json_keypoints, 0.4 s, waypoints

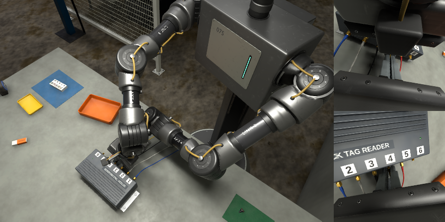R 611 -49 898, 28 -28 -92, 26 -90 36, 8. L 583 -57 899, 87 12 -48, 27 -93 26, 1. Base. Camera 668 384 1786, -34 -48 -81, -82 57 0
{"right": {"points": [577.1, -14.6, 1008.5, 607.1, -36.3, 893.5, 614.3, -61.0, 903.3]}, "left": {"points": [478.6, -71.1, 956.2, 585.8, -66.8, 901.3, 579.9, -46.9, 895.7]}, "base": [0.0, 0.0, 0.000]}

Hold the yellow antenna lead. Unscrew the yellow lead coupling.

{"right": {"points": [590.5, -62.0, 1013.5, 604.8, -31.0, 896.5, 616.8, -71.8, 894.9]}, "left": {"points": [478.8, -71.9, 956.1, 585.8, -66.8, 901.1, 580.3, -48.1, 895.8]}}
